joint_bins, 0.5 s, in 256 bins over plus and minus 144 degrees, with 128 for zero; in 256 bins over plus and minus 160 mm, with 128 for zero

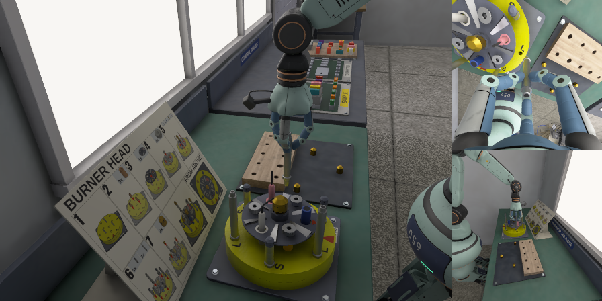R joints 20 4 117 3 51 96, 359 -134 1052, 0 -1 -100, -46 -89 1, 9, tips 0 -12 144, 11 6 144, -11 6 144. Torso joints 282. Base. Camera 542 529 1448, -5 -86 -51, -99 9 -5

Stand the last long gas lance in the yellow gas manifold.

126 129 130 128 126 130 41 128 128 128 128 128 128 128 128 128 128 128 128 128
